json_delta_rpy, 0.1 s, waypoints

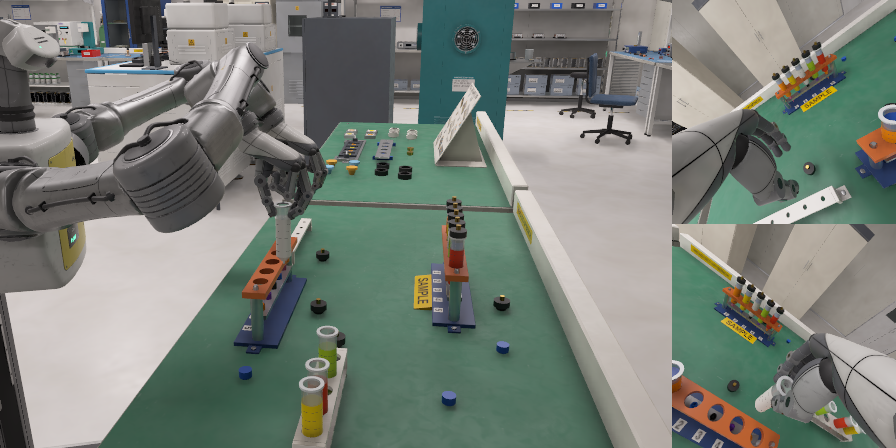R 521 -205 230, 0 0 -100, 94 -34 0, 18, tips 15 32 134, 27 64 136, 7 68 135, -11 47 60. L 596 100 182, -1 0 -100, -96 26 0, 43, tips 14 -21 134, 26 -80 135, 7 -80 135, -11 -43 71. Base. Camera 397 -1249 567, 19 92 -33, 98 -21 0

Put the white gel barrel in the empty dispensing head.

{"right": {"position": {"x": -14.6, "y": 66.4, "z": -12.0}, "rotation": {"roll": 0.2, "pitch": 0.4, "yaw": 0.4}, "grip": 0.03, "thumb": {"thumb_x": 1.9, "thumb_y": 21.6, "thumb_z": -7.0}, "index": {"index_x": -2.7, "index_y": -11.0, "index_z": -4.1}, "middle": {"middle_x": -0.4, "middle_y": -8.9, "middle_z": -3.9}, "ring": {"ring_x": 0.0, "ring_y": 0.1, "ring_z": 0.0}}, "left": {"position": {"x": 2.2, "y": 4.5, "z": 0.4}, "rotation": {"roll": 0.4, "pitch": 0.0, "yaw": -0.4}, "thumb": {"thumb_x": -0.1, "thumb_y": 0.2, "thumb_z": 0.0}, "index": {"index_x": 0.0, "index_y": -0.1, "index_z": 0.0}, "middle": {"middle_x": 0.0, "middle_y": -0.1, "middle_z": 0.0}, "ring": {"ring_x": 0.0, "ring_y": 0.0, "ring_z": -0.7}}}
